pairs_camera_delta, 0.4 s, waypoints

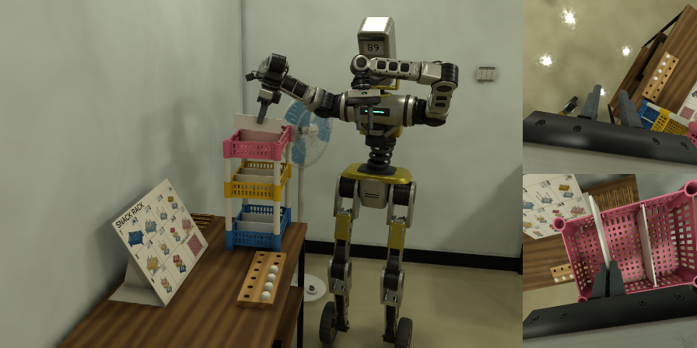R -3 -193 1811, -27 89 36, 21 -31 93, 3. L 345 -160 1691, 6 100 -8, -99 5 -10, 30. Base. Camera 867, -1 -95 -32

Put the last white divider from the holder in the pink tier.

R: position x=+1 y=+18 z=+6 rotation rx=-0.5 ry=+0.0 rz=+0.0 grip=-3 | L: position x=+0 y=+0 z=+0
